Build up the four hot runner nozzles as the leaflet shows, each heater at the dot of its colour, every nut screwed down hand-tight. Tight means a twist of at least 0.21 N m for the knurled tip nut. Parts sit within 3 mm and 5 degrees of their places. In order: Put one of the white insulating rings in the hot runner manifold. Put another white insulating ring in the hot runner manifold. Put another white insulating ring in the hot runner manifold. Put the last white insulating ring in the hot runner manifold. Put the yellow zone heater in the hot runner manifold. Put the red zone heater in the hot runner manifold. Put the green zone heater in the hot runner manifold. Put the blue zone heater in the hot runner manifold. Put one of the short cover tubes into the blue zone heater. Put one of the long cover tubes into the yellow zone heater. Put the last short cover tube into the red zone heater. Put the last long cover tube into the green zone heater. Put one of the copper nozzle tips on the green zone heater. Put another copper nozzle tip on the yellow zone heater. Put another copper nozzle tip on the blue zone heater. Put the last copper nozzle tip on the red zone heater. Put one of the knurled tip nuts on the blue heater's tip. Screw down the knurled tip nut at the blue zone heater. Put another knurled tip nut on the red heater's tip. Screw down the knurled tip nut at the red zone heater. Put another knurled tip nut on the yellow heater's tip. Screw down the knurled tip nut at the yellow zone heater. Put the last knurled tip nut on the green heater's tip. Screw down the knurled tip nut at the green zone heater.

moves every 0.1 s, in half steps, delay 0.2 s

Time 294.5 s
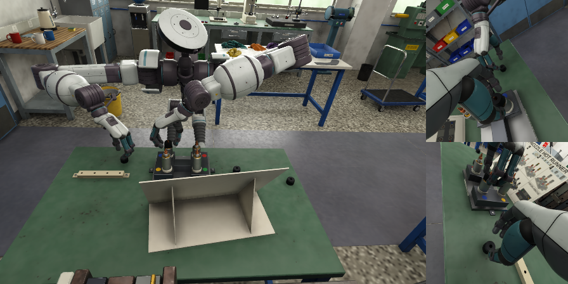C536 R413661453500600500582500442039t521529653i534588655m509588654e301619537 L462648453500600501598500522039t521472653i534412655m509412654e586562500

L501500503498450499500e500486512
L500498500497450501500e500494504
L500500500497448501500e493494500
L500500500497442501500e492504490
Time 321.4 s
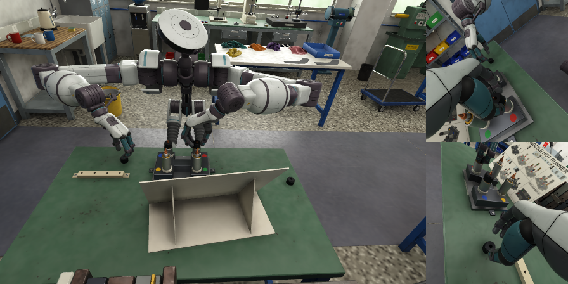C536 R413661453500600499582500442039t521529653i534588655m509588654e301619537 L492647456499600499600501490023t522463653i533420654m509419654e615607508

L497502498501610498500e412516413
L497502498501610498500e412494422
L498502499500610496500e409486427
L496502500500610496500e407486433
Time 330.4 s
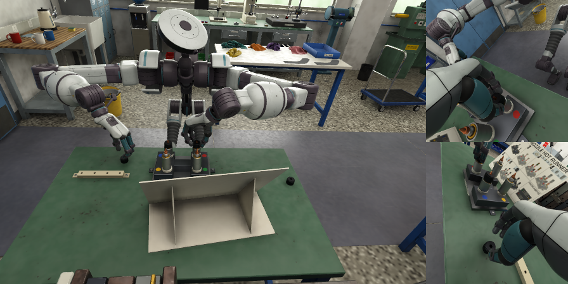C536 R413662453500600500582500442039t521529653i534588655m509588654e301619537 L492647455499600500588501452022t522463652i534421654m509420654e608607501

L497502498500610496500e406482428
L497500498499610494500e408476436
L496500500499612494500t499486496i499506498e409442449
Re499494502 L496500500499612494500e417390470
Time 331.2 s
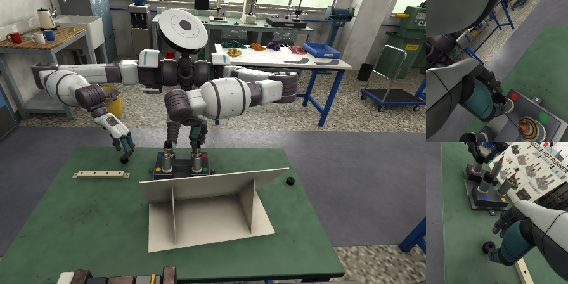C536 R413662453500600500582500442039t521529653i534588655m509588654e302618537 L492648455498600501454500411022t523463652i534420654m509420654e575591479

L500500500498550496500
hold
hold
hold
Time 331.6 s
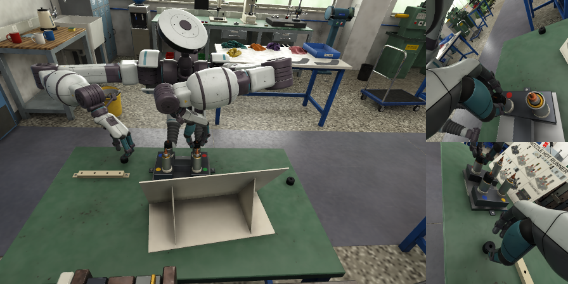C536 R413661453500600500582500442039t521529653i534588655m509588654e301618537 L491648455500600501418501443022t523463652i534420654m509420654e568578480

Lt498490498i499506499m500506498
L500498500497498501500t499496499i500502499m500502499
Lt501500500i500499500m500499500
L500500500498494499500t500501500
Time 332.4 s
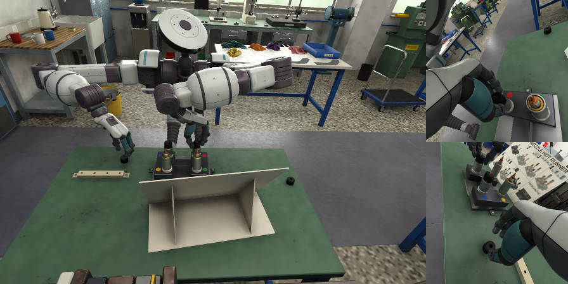C536 R413662453500600499582500442039t521529653i534588655m509588654e301618537 L491648455500600499426500433026t523464653i534418654m509418655e567577480

L506500499502390501500t499506500i499494500m500494499e550500526
L504500500502388501500i500497500m500496500e568518530
L504500500501388503500m500499500e591556532
L504502500501390503500e604580538
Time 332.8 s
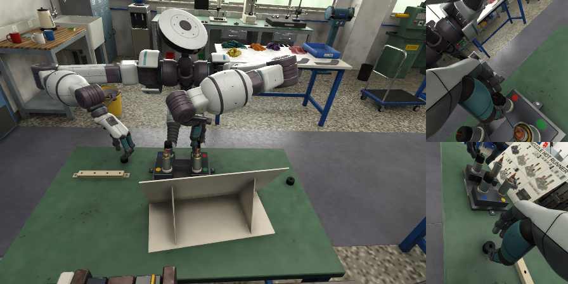C536 R413662453500600499582500442039t521529653i534588655m509588654e301618537 L492647455501600500487500401037t522470653i533412654m509412654e574576483

L506502501501390503500e606566553
L503500502500388504500
L502500504498388503500e594502584
L502498504498390503500e581476590
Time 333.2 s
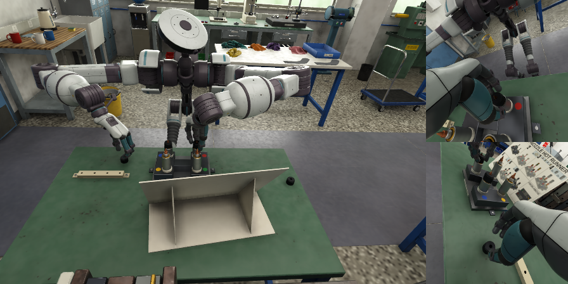C536 R413662453500600500582500442039t521529653i534588655m509588654e301618537 L492648455502600500560499420038t522471653i534412654m509412654e592587491

L502498504498394503500
L501500503498398503500e554458585
L501500503498408503500
L501498503496418502500e520438566
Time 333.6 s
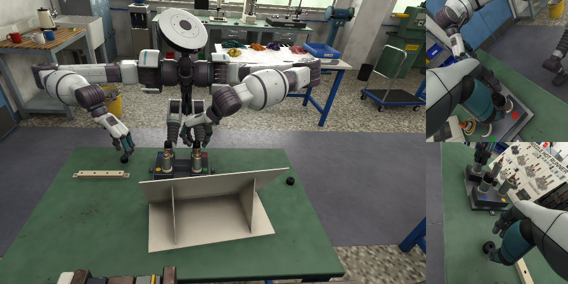C536 R413661453500600499582499442039t521529653i534588655m509588654e301618537 L492647455501600501599499484038t522471653i534412654m509412654e607584507

L500498504496424502500
L500498504496432502500e498436546
L500500504497438501500e499464528
L499502502498442499500e500486512
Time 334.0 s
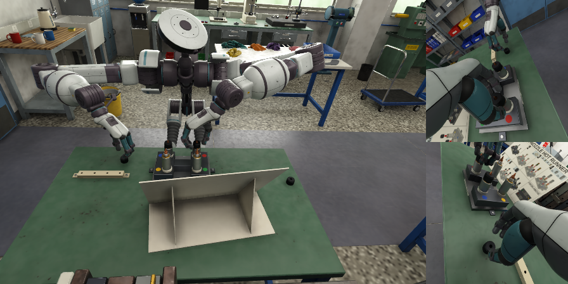C536 R413662453500600500582500442039t521529653i534588655m509588654e301618537 L492648456500600501591500541038t522471653i534412654m509412654e612572520

L500502500498442499500e503506499
L498500499497438501500e503520488
L499500502496434500500e497526475
L499500502497430498500e488534458
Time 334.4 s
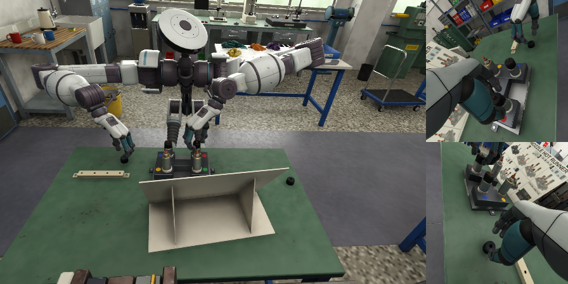C536 R413662453500600500582500442039t521529653i534588655m509588654e301618537 L492648456499600502567499574038t522471653i534412654m509412654e611568523

L497500501497420498500e474544435
L496502500499410497500e457554410
L496500500499400497500e433544395
L496500500499396497500
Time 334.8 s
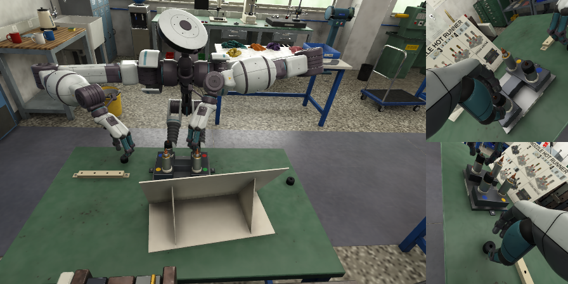C536 R413661453500600499582500442039t521529653i534588655m509588654e301618537 L492648456498600500520500598038t522471653i534412654m509412654e610575515

L496500500498394496500
L496500500499392494500e382450425
L496498500500390496500e381446438
L497498498500390496500e390454449
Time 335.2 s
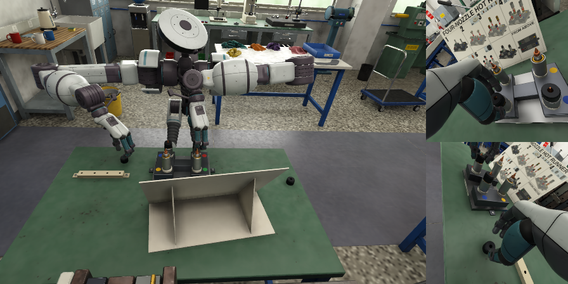C536 R413662453500600500582500442039t521529653i534588655m509588654e302618537 L492648456497600500450499586038t522471653i534412654m509412654e595579497

L498498496501398494500e405448467
L499498497501412494500e421454480
L499498497500438496500
L500500500501470498500
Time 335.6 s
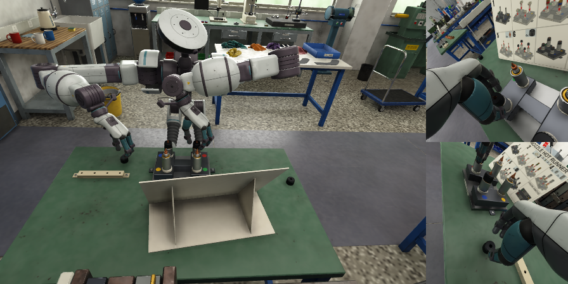C536 R413662453500600500582500442039t521529653i534588655m509588654e301618537 L491648455498600499405499530038t522471653i534412654m509412654e574569487

hold
L502500501501500498500
hold
Lt499498500i500503500m500503500
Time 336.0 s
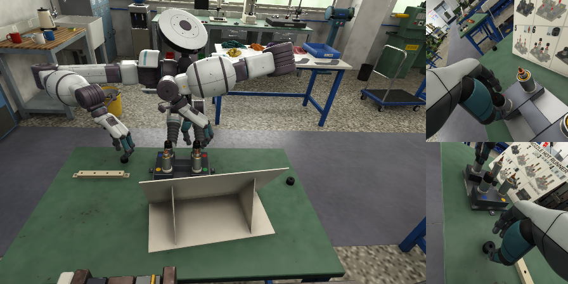C536 R413662453500600499582500442039t521529653i534588655m509588654e301618537 L491648455499600499400499510038t522471653i534412654m509412654e568566486

Lt499494500i500506500m500507500
L500500500500502500500t500491500i500509500m500510500
Lt500490500i500511500m500510500
L500500500500502500500t500502500i499499500m500500499
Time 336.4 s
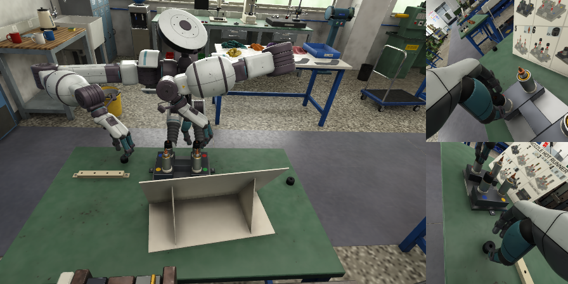C536 R413662453500600499582500442039t521529653i534588655m509588654e301618537 L491648455500600500400500510031t521468653i534416654m509416654e568566486

L498500499500502500500t501497499i499500499m500501498
L497502501500516500500t501490497i498502498m499503497
L499500502500540500500t501493498i499503499
L501500503502568501500t500497499i500502499m500503499e540498522
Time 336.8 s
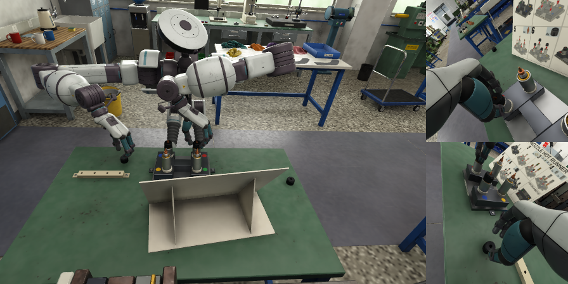C536 R413662453500600499582500442039t521529653i534588655m509588654e301618537 L491648455500600500401500512026t522465653i534418654m509418654e568566486

L502500504501592503500t500496499i500504499m500504499
L502500504499606502500t499494499e588514547
L503500502499610502500t499492498i499505499m500505498
L502500501499610502500t499491497m500505498e612536566
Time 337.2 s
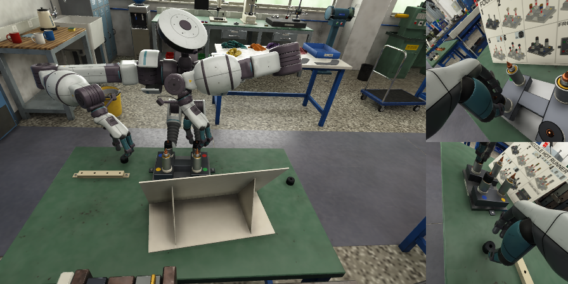C536 R413662453500600499582499442039t521529653i534588655m509588654e301618537 L491648456500600501420499560024t523463652i534418654m508418654e576567489

L503500502498610503500
L503500502500608504500t500488497i499507498m500508498e615560580
L503500502500604504500
L502500501501596503500e586562567
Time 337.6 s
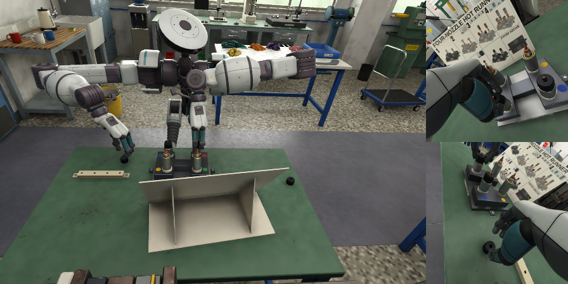C536 R413662453500600499582499442039t521529653i534588655m509588654e301618537 L491648456501600500484500599023t522463652i533419654m508419654e597574501

L503500499500588504500e568554558
L503500499501582506500
L503500499502578504500
L501500498502576504500
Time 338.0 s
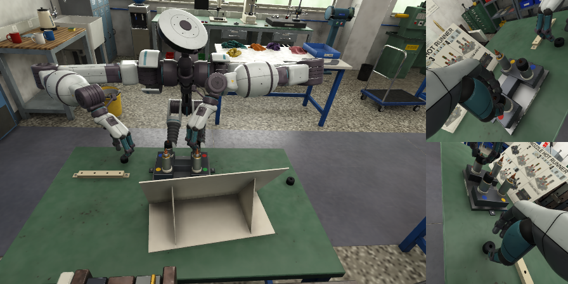C536 R413661453500600499582500442039t521529653i534588655m509588654e301618537 L492648456501600500548500588023t522463652i533420654m508419654e613585514

L501500498501574503500e515560498
L501500498501574503500
L501500498503578502500
L499500497503580502500t498488497i500506499
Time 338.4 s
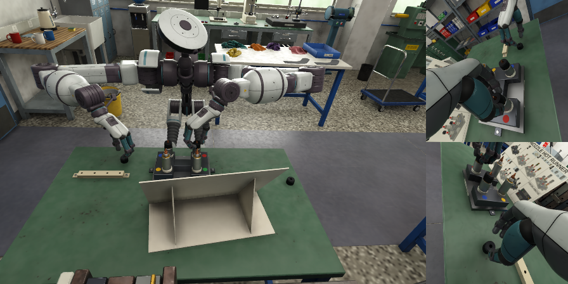C536 R413662453500600499582500442039t521529653i534588655m509588654e301618537 L492648456500600499586500551023t522463652i533420654m508419654e618594517

L499502497502584501500e469534451
L499500497503592499500
L498500499503600499500e439530423
L498502496503606499500e426528414
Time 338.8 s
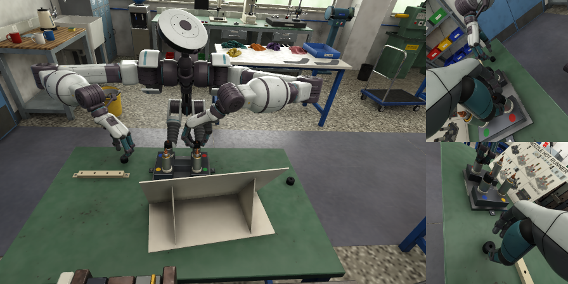C536 R413661453500600499582500442039t521529653i534588655m509588654e301618537 L492648456499600499600501496023t522463652i534420654m508420654e615604510

L497500498501610498500e415518413
L497500498502612497500e407504415
L497502498502612497500e404488422
L495500497500612496500e405484430
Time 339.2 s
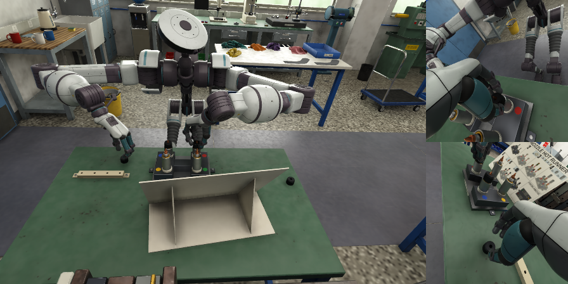C536 R413662453500600499582500442039t521529653i534588655m509588654e301618537 L492648455498600499570501429023t521463653i534420654m508420654e602609495

L494500499500610496500e409466442
L494500499499610494500e415420459
L494500501499612494500e418368480
L496500502498612496500e420352496
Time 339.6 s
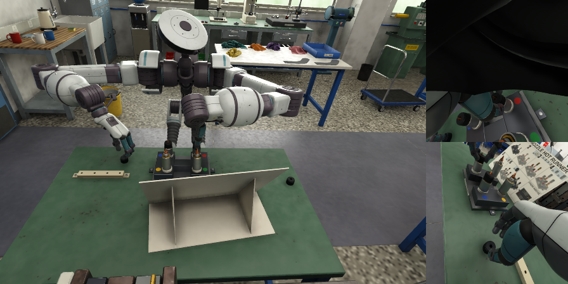C536 R413662453500600500582500442039t521529653i534588655m509588654e301619536 L492648455498600500500500400022t522463652i534420654m508420654e585607481

L497500501498604496500e438390502
L497500501498590496500e456430503
L497500501498566496500e472456504
L499498502498534496500
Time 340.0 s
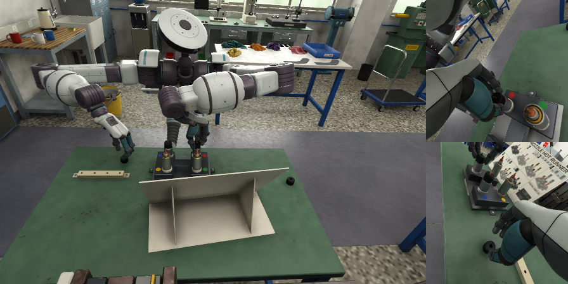C536 R413662453500600500582500442039t521529653i534588655m509588654e302618537 L491648455498600500432499427022t522463652i534420654m509420654e571583480

hold
L500500500
hold
Lt499493498i499503499m500504499
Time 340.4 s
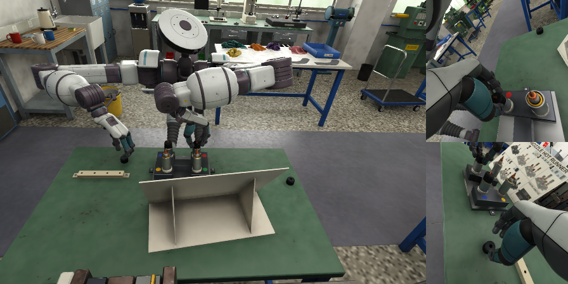C536 R413662453500600500582500442039t521529653i534588655m509588654e301618537 L491648455500600500417500444022t522463652i534420654m508420654e568577480

L500500500500498500500t500499500i500501500m500501500
Lt500501500i500499500m500499500
L500500500500498500500
L498500499500486500500t500501500i500499500m500499500
L499500497500462500500i500498500m500499500e503498502
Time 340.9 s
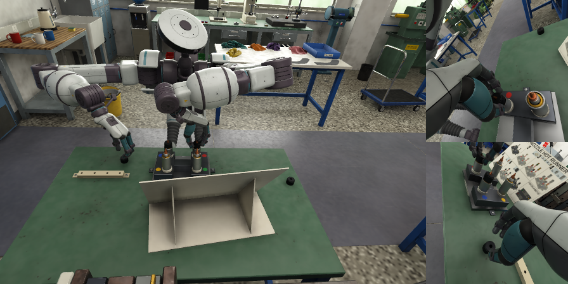C536 R413662453500600499582500442039t521529653i534588655m509588654e301618537 L491648455500600500418500443025t522465653i534419654m508419654e568577480

L501500498500434500500t500504500i500495500m500495500
L503500499500410500500t500506500i499494500m500494500e527498514
L503500499500396500500e540502520
L504498498500390500500i500499500m500498500e556496532
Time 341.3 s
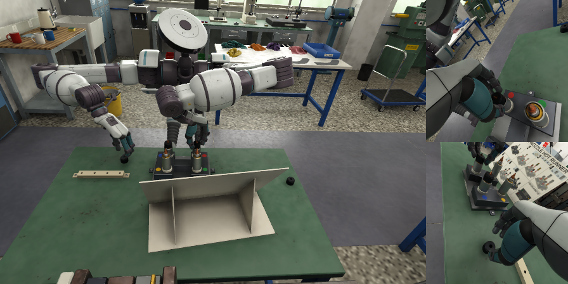C536 R413662453500600499582500442039t521529653i534588655m509588654e301618537 L491648455500600500441500420031t522467653i534415654m509415654e569577480

L506500499501388503500t500502500e576526533
L504500500501388503500i500501500e596560535
L506502501501388503500e609582544
L505502503501388503500
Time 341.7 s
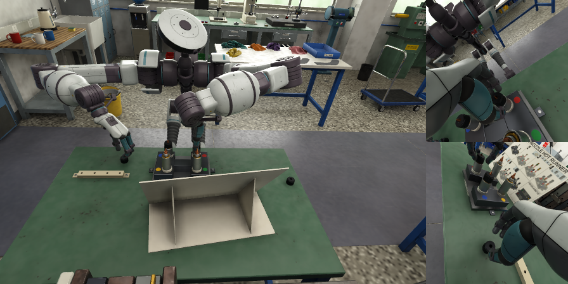C536 R413661453500600499582499442039t521529653i534588655m509588654e301618537 L492648455501600499513499401038t522471653i534412654m509412654e578578485

L503500502500388504500
L502496504498390503500e589494585
L502498504498392503500e580476591
L502500504498394503500
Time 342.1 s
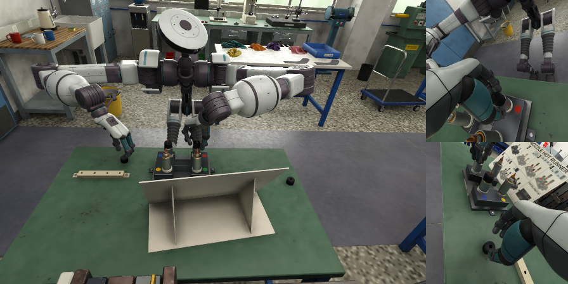C536 R413662453500600499582500442039t521529653i534588655m509588654e301618537 L492648455502600500580499439039t522472653i534413654m509412654e598588496

L501500503498400503500e550458583
L501498503497412505500e530444573
L500498504498424503500
L500498504496430502500
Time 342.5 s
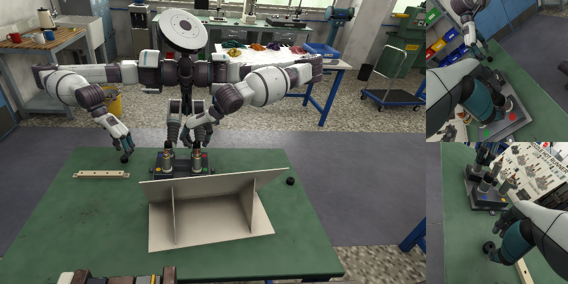C536 R413662453500600500582500442039t521529653i534588655m509588654e301618537 L492648455501600501600499507039t522472653i534413654m509412654e610581512

L500500504497434501500e495442539
L499500502497440501500e497466524
L499500502497442501500e499490509
L499500502497440501500e502510497
